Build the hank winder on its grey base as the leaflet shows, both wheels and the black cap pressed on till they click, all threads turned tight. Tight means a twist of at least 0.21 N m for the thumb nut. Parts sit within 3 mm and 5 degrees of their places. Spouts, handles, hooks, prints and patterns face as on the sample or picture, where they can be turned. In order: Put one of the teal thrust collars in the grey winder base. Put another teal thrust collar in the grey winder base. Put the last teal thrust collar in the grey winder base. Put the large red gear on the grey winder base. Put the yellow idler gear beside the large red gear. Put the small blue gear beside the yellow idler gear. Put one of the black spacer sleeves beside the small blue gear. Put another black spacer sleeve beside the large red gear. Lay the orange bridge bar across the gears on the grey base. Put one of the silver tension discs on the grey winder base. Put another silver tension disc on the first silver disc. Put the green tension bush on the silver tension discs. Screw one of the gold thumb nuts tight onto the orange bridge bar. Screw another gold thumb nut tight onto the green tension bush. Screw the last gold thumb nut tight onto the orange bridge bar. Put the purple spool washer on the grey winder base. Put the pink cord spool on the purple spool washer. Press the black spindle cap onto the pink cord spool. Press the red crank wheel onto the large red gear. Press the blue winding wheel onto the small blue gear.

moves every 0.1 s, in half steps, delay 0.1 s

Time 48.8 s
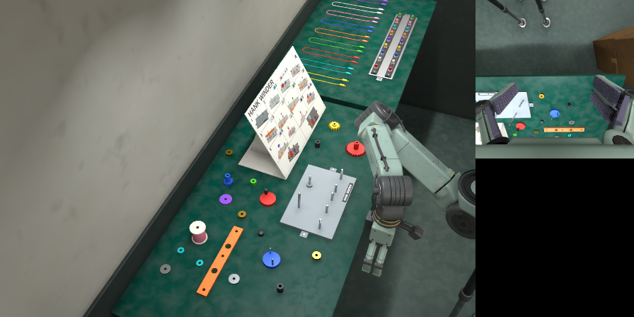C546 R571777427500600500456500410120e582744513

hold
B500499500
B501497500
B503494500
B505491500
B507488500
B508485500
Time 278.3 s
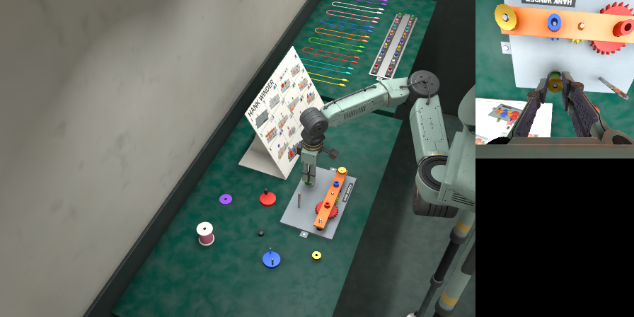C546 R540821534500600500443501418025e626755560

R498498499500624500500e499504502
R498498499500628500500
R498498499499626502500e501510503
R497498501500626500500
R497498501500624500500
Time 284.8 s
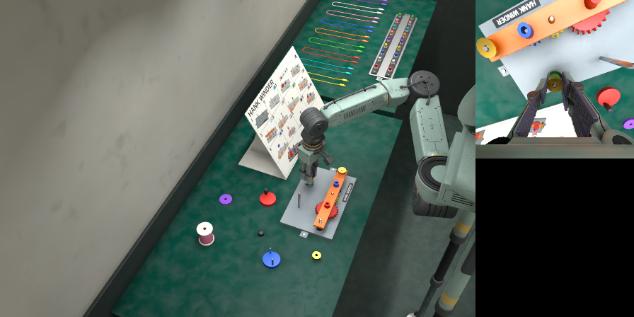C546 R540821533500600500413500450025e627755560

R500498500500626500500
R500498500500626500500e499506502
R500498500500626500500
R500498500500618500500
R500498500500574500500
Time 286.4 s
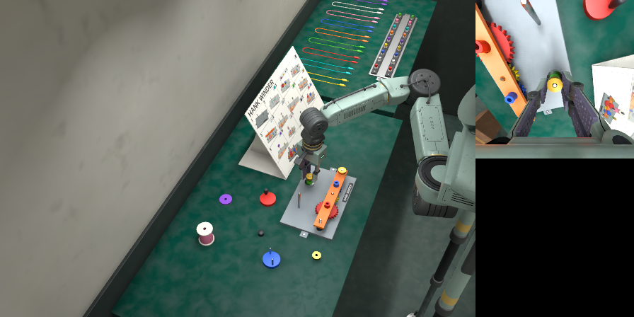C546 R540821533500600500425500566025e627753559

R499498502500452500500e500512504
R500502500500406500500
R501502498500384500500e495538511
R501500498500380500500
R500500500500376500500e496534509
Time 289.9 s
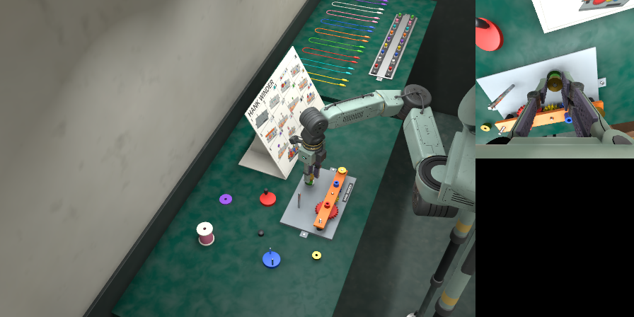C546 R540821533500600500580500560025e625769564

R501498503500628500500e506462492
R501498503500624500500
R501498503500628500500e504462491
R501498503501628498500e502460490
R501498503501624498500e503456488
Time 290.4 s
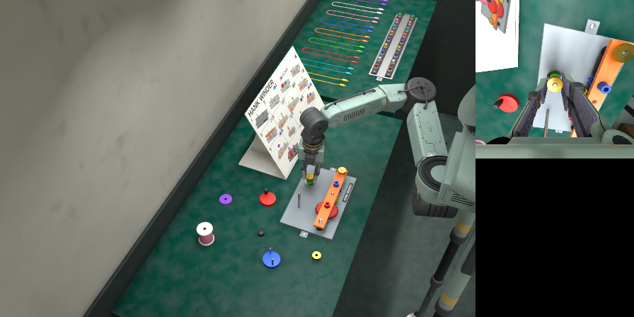C546 R540821533499600500588500453025e626760562

R501498503500626500500
R502498501500626500500e501480494
R502498501500626500500e499492497
R502498501500624500500
R502498501500626500500e498500499
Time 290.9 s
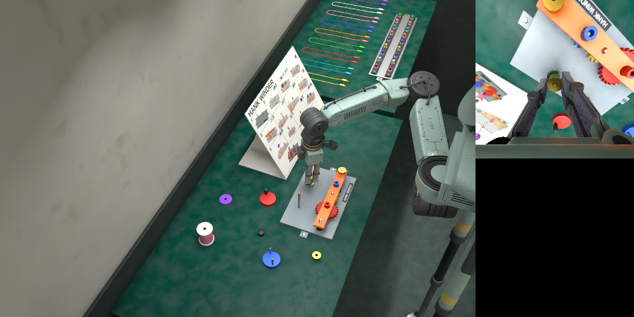C546 R540821534500600500497500400025e627755560

R500498500498628499500
R500498500498628499500e499506502
R500498500500628500500
R500498500500628500500e499504502
R500498500500624500500e499504502
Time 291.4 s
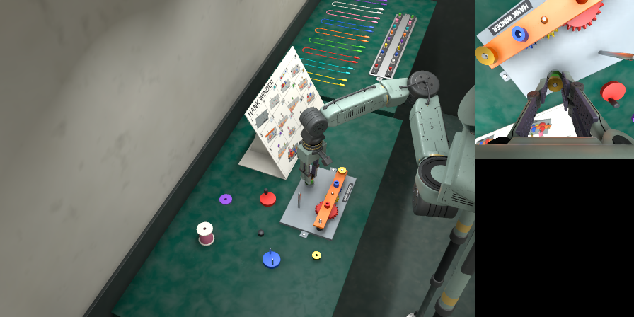C546 R540821534500600500408500461025e627755560

R500496500500624500500e500500500
R500496500500624500500e500502500
R500496500500616500500
R500496500500576500500
hold
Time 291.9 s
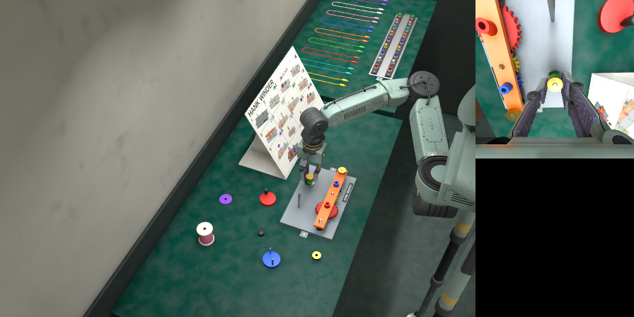C546 R540821533500600500421500561025e627755560

hold
R499496502500500500500
R499496502500500500510
R499498502
hold
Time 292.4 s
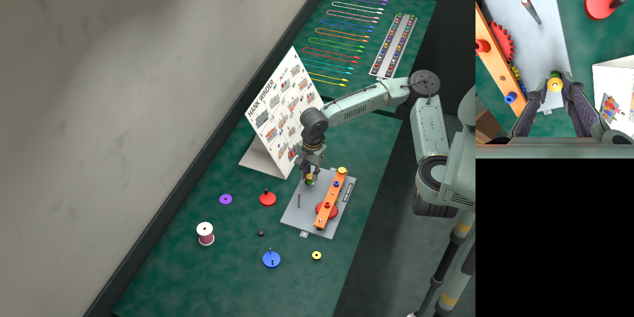C546 R540821534500600500425500566029e627754560

hold
R501502498500492500500
R501502498500454500500
R500500500500410500500
R500500500500386500500e495538511
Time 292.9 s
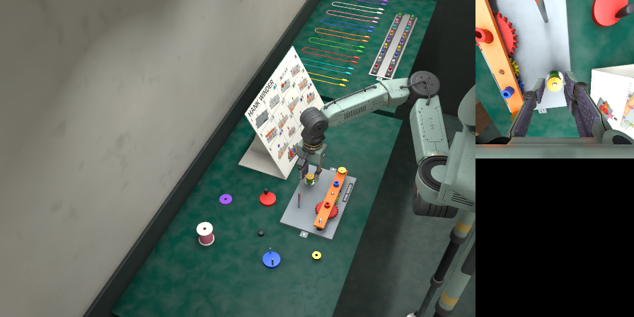C546 R540821534500600500407500538035e627758561

R500500500500384500500
R500500500500384500500e495528507
R500500500500384500500
R500500500500382500500
R500500500500384500500e493530506
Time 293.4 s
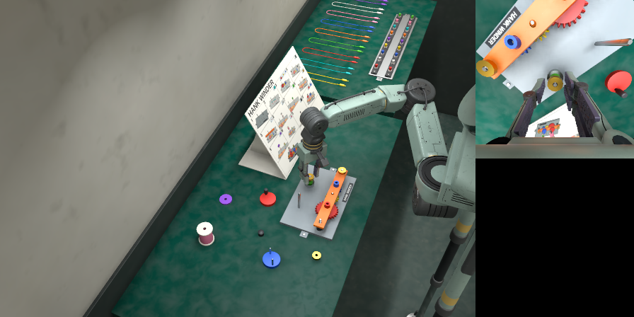C546 R540821534500600499421499439035e626767563

R500500500502382501500
R500500500502382501500e492524503
R500500500501384498500
R500500500501384498500e490520502
R500502500500384500500
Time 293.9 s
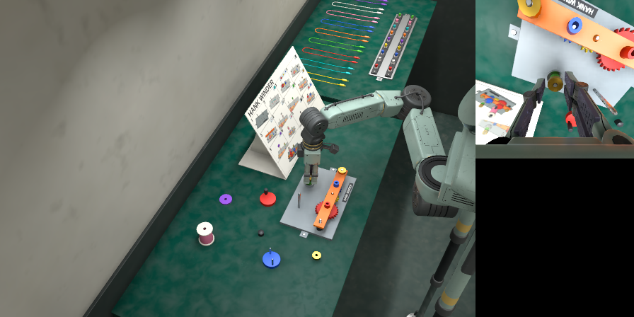C546 R540821534500600500513500401035e624774564

R500500500500382500500e503490499
R498500499500382500500e501482498
R500498500500382500500
R500502500500382500500e501518503
R500502500500382500500e503492499
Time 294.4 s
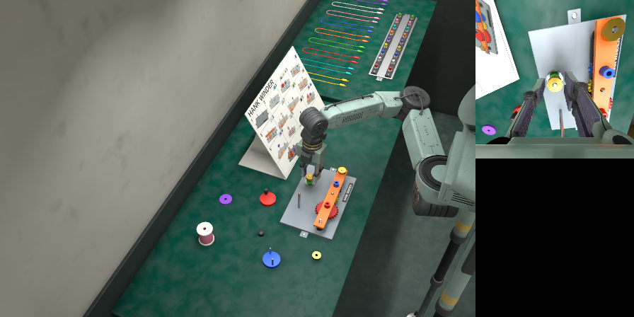C546 R540821534500600500596500473035e624775564

R500498500500384500500e505482498
R500498500500384500500
R500500500500382500500e495520502
R500500500500384500500e504490500
R500500500500384500500e507480499
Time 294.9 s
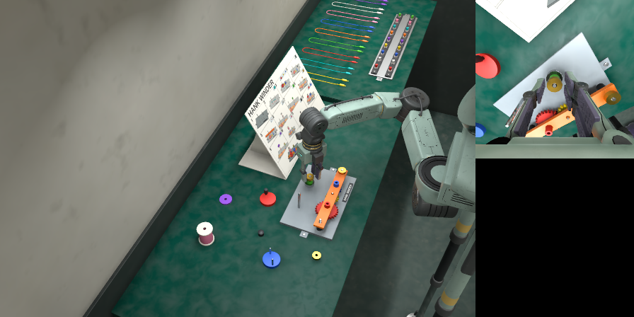C546 R540821534500600500578500563035e624774564

R500500500500390500465
R500502500500414500500
R500500500500444500500e497510501
R500498500500472500500
hold
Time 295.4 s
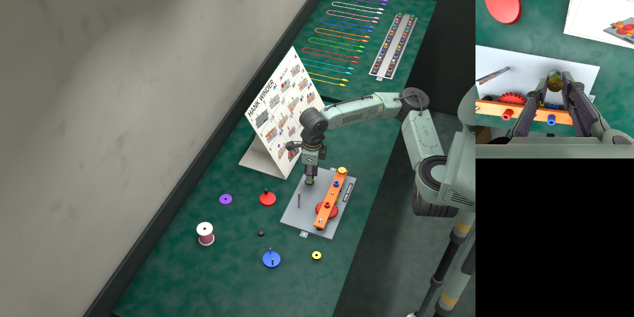C546 R540821533500600500524500597026e624775564

hold
hold
hold
R501498503500546500500
R501498503500590500500e503480497
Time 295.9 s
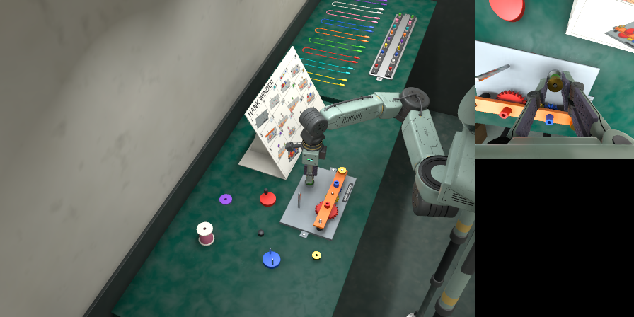C546 R540821533500600500533500595025e624775564

R501498503500612500500
R501498503500616500500e504472495
R501498503500614500500e507466494
R502498501500614500500
R502498501500616500500e507470494
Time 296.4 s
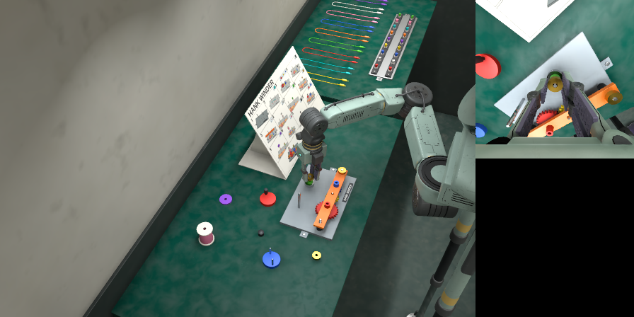C546 R540821533500600500597500524025e625768563

R502498501500614500500
R502498501500614500500e503468493
R502498501500612500500
R502498501500610500500e504464491
R500498500500614500500
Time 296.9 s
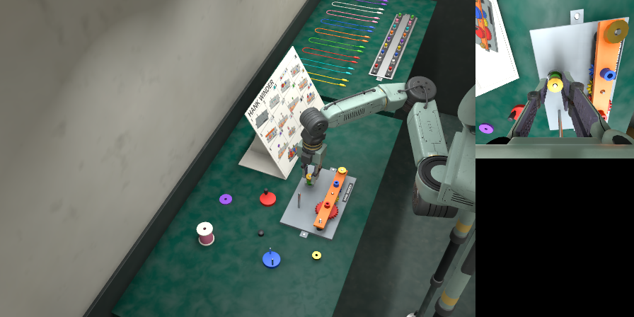C546 R540821534500600500572500430025e626761562

R500498500500610500500e503460488
R500498500500610500500
R500498500500612500500e501494498
R500498500500612500500
R500498500500612500500e499504502
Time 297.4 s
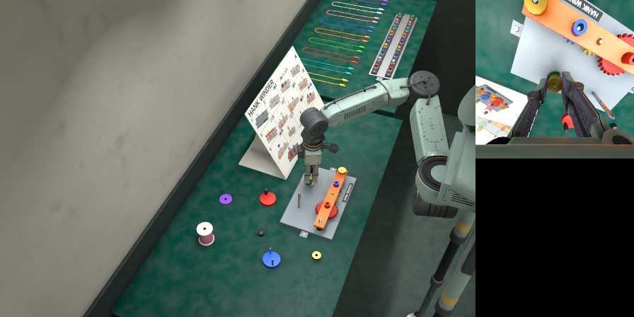C546 R540821534500600500470500405025e627756560

R500498500500610500500e499504502
R498498499500584500500
R497498501500566500500
R497498501500552500500
R499498502500550500500e500502500
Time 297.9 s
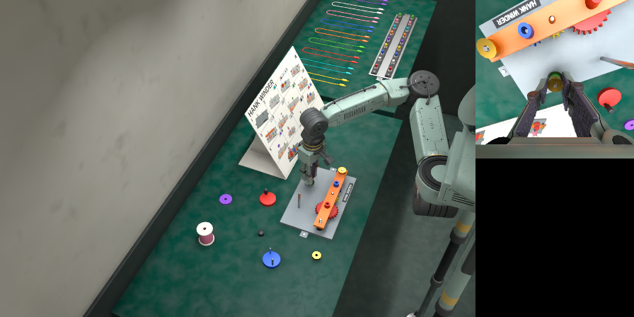C546 R540821533500600500421500439025e626755560

R499498502500550500500e500514504
R499498502500548500500
R497498501500548500500
R497498501500548500500
R499498502502538501500
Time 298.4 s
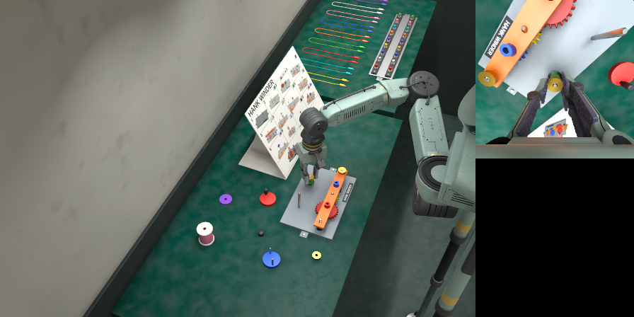C546 R540821533501600499402501481025e626755560

R499498502502526501500
R498498504502520501500
R498498504500518500500
R500500500500498500500
hold
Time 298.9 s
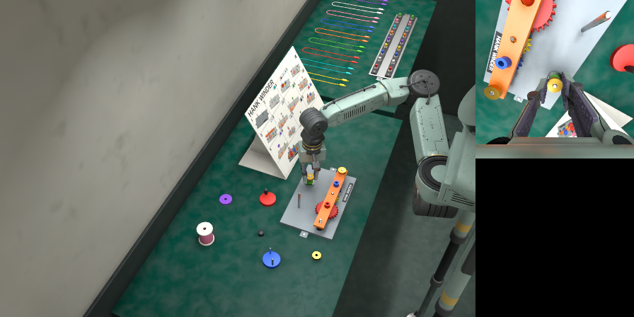C546 R540821533500600499400500493025e626754560

hold
hold
hold
R500500500500498500513
hold
hold
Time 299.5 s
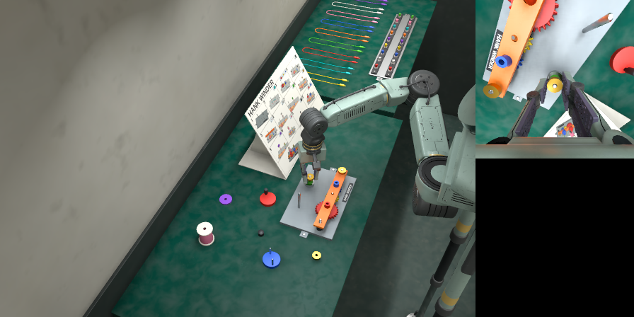C546 R540821533500600500400500490032e626755560

R500500500500498500500
hold
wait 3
R500502500
hold
hold
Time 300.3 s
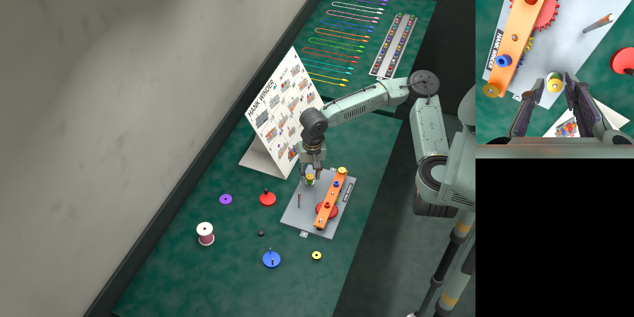C546 R540822533500600500401500489038e626755560

hold
R500490500
R502480496500496500500
R505474483500478500500
R510476465500456500500
R516484452500438500500e497502501
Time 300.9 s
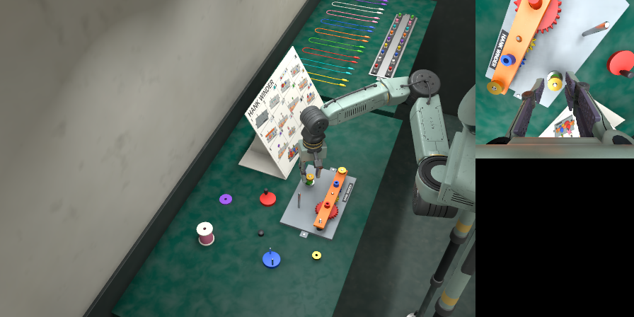C546 R541818531500600500402500479038e626754560

R521488446500428500507e497504501
R522490442500424500500
R524490439500420500500
R520492439501420498500
R518492438501422498500e473514506
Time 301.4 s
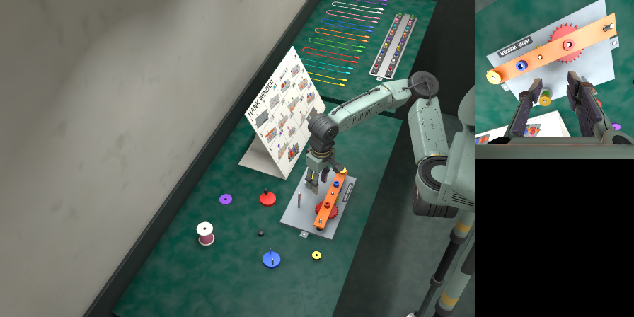C546 R547814515500600501442500419045e624758561

R516494437498422499500e468514504
R512494436498422499500e461516505
R507496438498422499500e449518502
R503498438500422500500e442516499
R497500436500420500500e433516495
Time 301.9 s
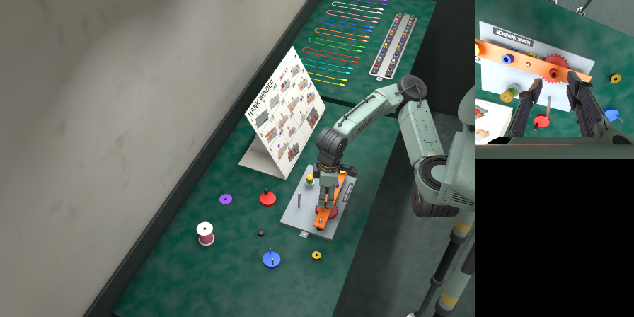C546 R549813500500600500502500400045e613761562

R495500435500422500500
R490500437500422500500
R485502439498424499500
R481504438498422499500e418516478
R480506439500424500500e421512475
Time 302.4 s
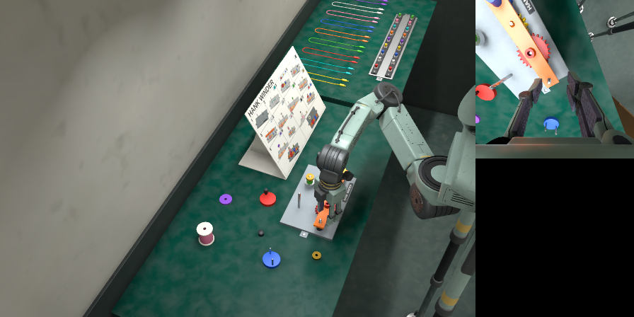C546 R547813483500600500567500426045e592766558

R478508440500424500500e421516471
R477512442500422500500e423522467
R474518443500420500500e425528466
R475524446500422500500e434528467
R482536455500422500500e448534474
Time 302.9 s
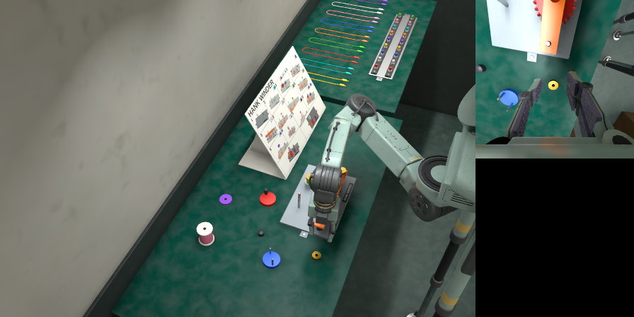C546 R541816468500600501599500487045e572772549

R488546467499426502500e463544480
R494544482497444501500e482542490
R498532495499468502500e496522498
R500520500500486500500e501512503
R502510501
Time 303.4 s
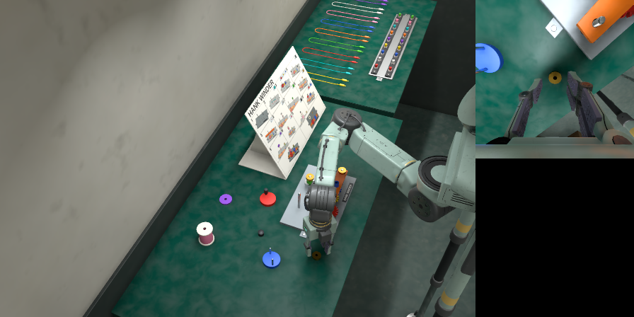C546 R539826462499600500594500535045e567779547

hold
hold
R500500500
hold
R500504500
R500518500
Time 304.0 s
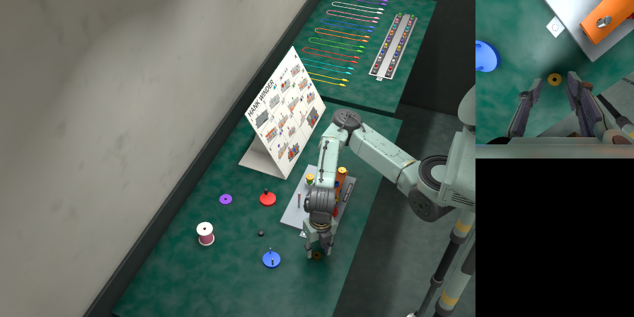C546 R539827462500600500594500535045e567780547

R500532500500500500489
R500532500
R498520499
R500510500
hold
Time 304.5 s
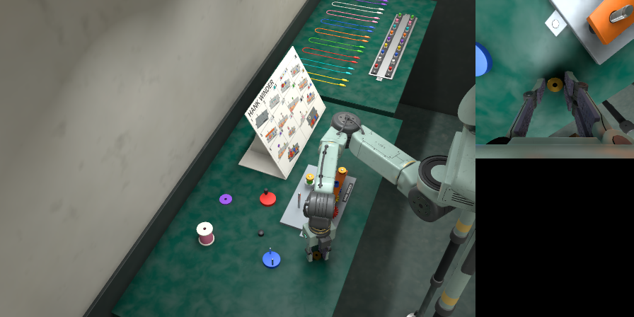C546 R538833462500600500594500535034e567783547

R500500500
R500498500500500500466
hold
R500500500
hold
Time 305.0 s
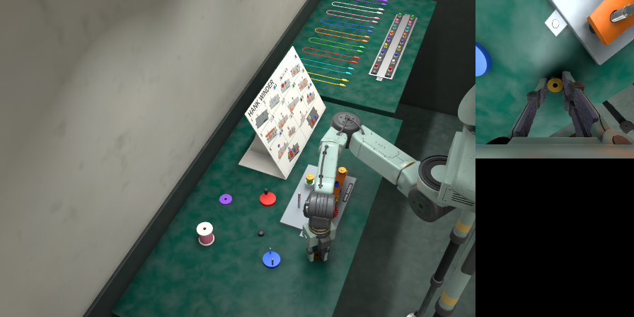C546 R539833462500600500594500535026e567783547

hold
hold
hold
hold
hold
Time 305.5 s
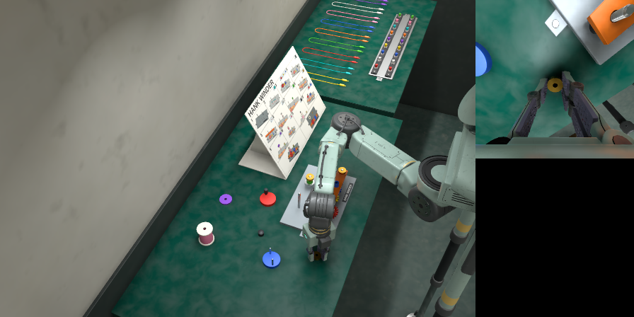C546 R539833462500600500594500535025e567783547

hold
R500490500
R500478500500498500500
R501464507500482500500
R504454515500462500500e520460515
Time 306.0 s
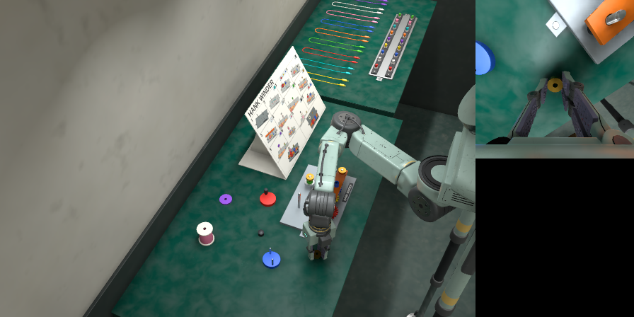C546 R539829462500600500592500540025e568782547

R507450529500444500500e534448521
R509452541500436500500e544464525
R510458548500432500500e555466530
R510462552500430500500e559472530
R511466555500430500500e566466528
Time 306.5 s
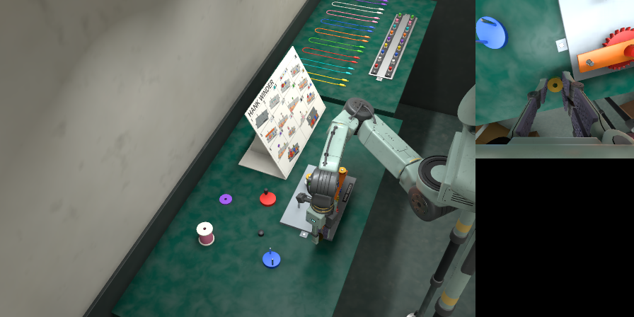C546 R541816474499600499551501586025e580771554

R512470557500430500500e565480526
R512476559500430500500e568482525
R512486557500432500500e569482521
R509506541503450499500e551478513
R504522517503472499500e522490505
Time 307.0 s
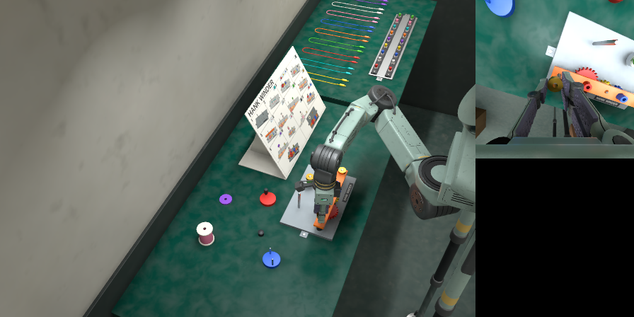C546 R544813487500600499503501600025e597766559

R499522502500488500500
R500514500
R500506500500500500500
hold
hold
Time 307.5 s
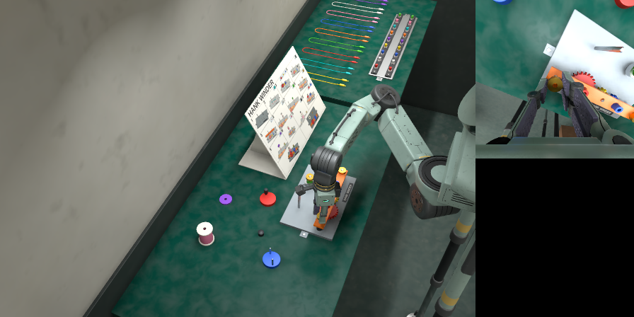C546 R544816487500600500497500600025e597767560

R500500500
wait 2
R500502500
R500504500
R500508500
R500510500
R500512500
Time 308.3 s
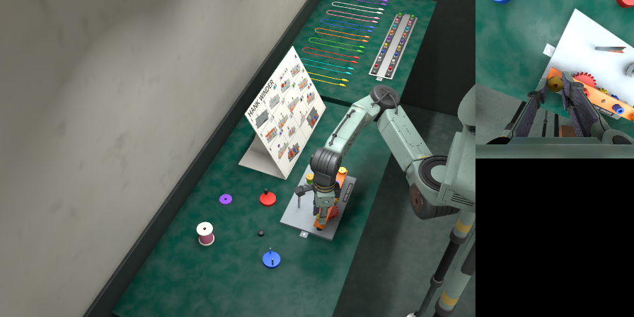C546 R544818487500600500497500600025e597768560

R500512500
R501512498
R501512498
R500510500
hold
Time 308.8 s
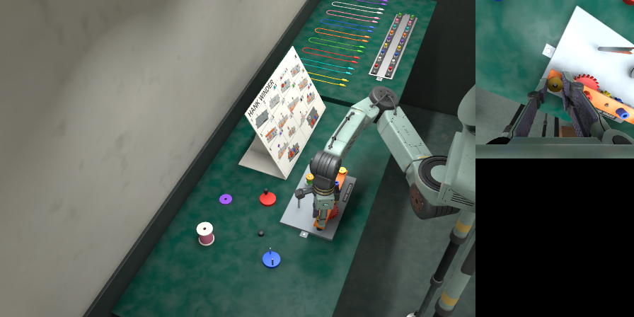C546 R544820487500600500497500600025e597769560

R500500500
hold
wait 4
R501500498500548500500
R501500498500598500500e510464496
R501500498500622500500
